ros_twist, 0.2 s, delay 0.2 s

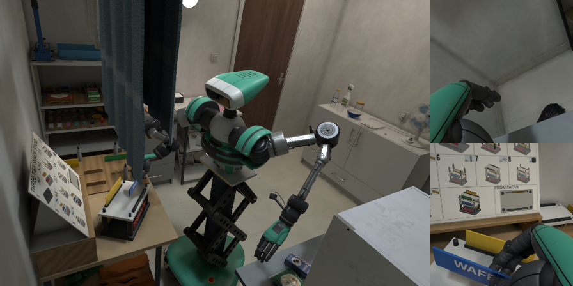R 460 -80 234, 43 30 -85, 70 -71 10, 0, tips 15 39 124, 24 53 125, 7 52 125, -10 42 56, -22 42 51. L 171 482 151, -5 0 -100, -100 -1 5, 96, tips 15 12 123, 21 -106 124, 4 -106 125, -13 -107 122, -28 -104 102. Base. Camera 907 877 1014, -60 -65 -47, -77 62 13

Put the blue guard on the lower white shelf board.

right_twist: {linear: {x: 0.001, y: 0.003, z: -0.060}, angular: {x: -0.01, y: -0.01, z: 0.04}}
right_gripper: {position: 0.000}
right_thumb: {thumb_x: 0.000, thumb_y: 0.000, thumb_z: 0.000}
right_index: {index_x: 0.000, index_y: 0.000, index_z: 0.000}
right_middle: {middle_x: 0.000, middle_y: 0.000, middle_z: 0.000}
right_ring: {ring_x: 0.000, ring_y: 0.000, ring_z: 0.000}
right_little: {little_x: 0.000, little_y: 0.000, little_z: 0.000}
left_twist: {linear: {x: 0.000, y: 0.000, z: 0.000}, angular: {x: 0.00, y: 0.00, z: 0.00}}
left_gripper: {position: 0.096}
left_thumb: {thumb_x: 0.000, thumb_y: 0.000, thumb_z: 0.000}
left_index: {index_x: 0.000, index_y: 0.000, index_z: 0.000}
left_middle: {middle_x: 0.000, middle_y: 0.000, middle_z: 0.000}
left_ring: {ring_x: 0.000, ring_y: 0.000, ring_z: 0.000}
left_little: {little_x: 0.000, little_y: 0.000, little_z: 0.000}
cmd_vel: {linear: {x: 0.000, y: 0.000}, angular: {z: 0.00}}
